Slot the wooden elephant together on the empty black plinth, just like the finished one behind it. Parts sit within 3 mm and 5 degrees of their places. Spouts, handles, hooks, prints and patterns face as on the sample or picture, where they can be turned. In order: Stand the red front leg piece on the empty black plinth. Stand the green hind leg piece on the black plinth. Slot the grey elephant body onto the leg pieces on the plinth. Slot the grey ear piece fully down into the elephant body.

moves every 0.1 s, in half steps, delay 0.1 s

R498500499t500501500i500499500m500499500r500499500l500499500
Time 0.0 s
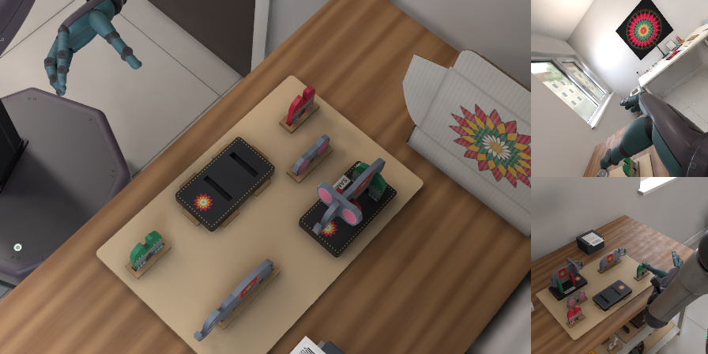C565 R450757408540506409410485459096t515488623i521606624m504606625r487607622l472604602e427681488

R500500500500500497500t500512501i500488501m500488500r500488500l500491505
R504502501499502492500t500512501i500486501l500492504
R512504501499504482500t500514501i500487500m500488500r500489500
R520506503498508473500t500513500i500488500m500488500r500488500l501489503
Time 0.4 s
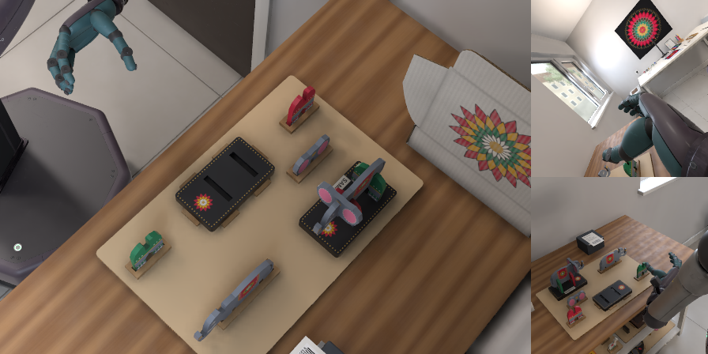C565 R451757409540504408409488460077t515501624i521591625m504594625r488594622l472594607e428682488

R531508506499510464500t500512500i500488500m500488500r500488500l500487502
R537510508499512459500t500512500i500488500m500488500r500489500l500488501
R540510510498512453500t500511500i500488500m500488500r500488500l500493499
R543512510496512452500t500510500i500488500m500488500r500488500l500492499
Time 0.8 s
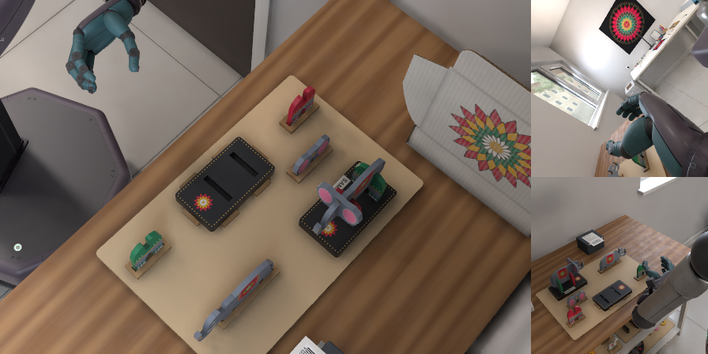C565 R457759410533493406406511467042t515518625i521574625m504576625r488577622l473578609e432685489

R544512511497512450500t500509500i500495500m500488500r500488500l500490500
R546512509497514450500t500508500i500495500m500495500r500494500l500496500
R546512509497514450500t500503500i500497500m500496500r500496500l500496500
R546512509496514452500t500499500i500499500m500499500
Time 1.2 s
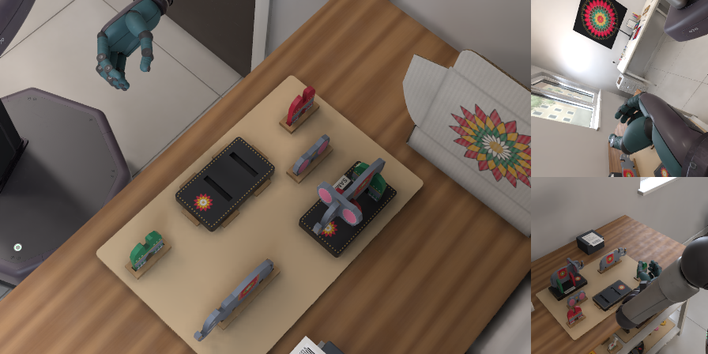C565 R464760412523485404410533473028t515526625i521568625m504568626r488568622l473571609e436689490

R547512511496514452500t501508498i500495499m500496499
R547512511498514453500t500502500i500499500m500499500
R547512511499516452500t501510498i500495499m500497499
R547512511498516453500t499498500i500501500m500501500
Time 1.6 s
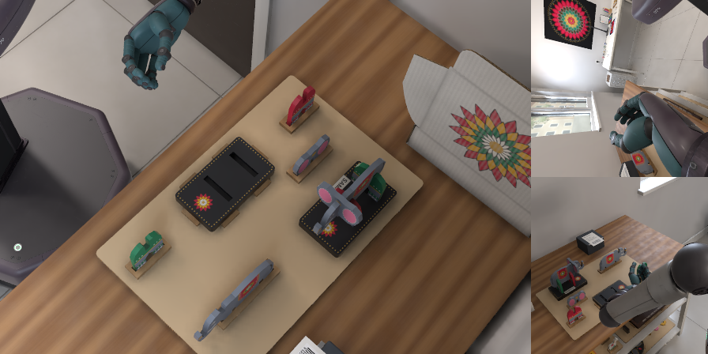C565 R472762413510478403419555479020t516530624i521565625m504566625r488567622l473569609e440693490

R548512509496516452500
R548512509496516452500t499495501
R548512509498516453500t500498501
R548512509498516453500
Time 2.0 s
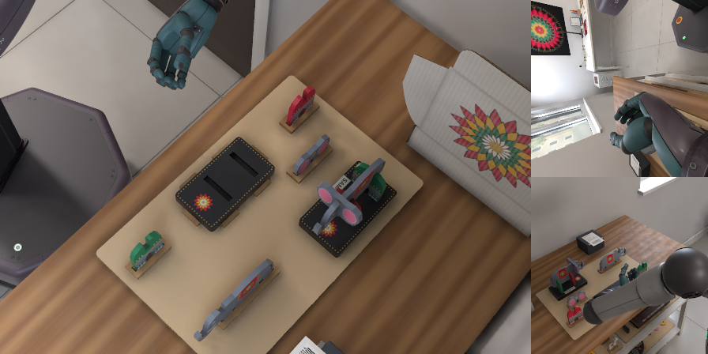C565 R479764415495475403435575485024t515527624i521566625m504566625r488567622l473569609e444697489

R548512509499518452500
R548512509499518452500e521526498
R548512509498518453500
R548512509498518453500
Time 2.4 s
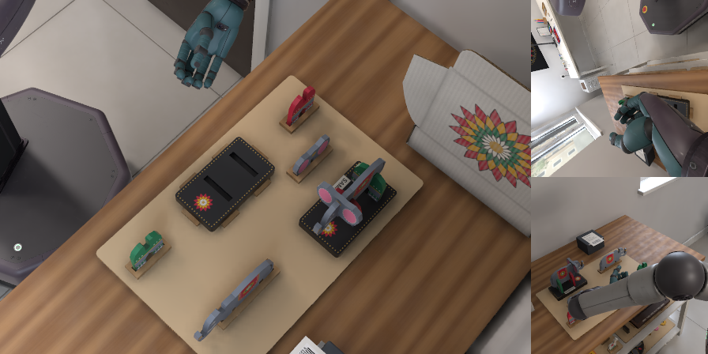C565 R488767417476478405459591490024t515527624i521566625m504567625r488567622l473569609e447700488

R547512511498518453500
R547512508498518453500
R546512509498518453500
R547512508498520453500
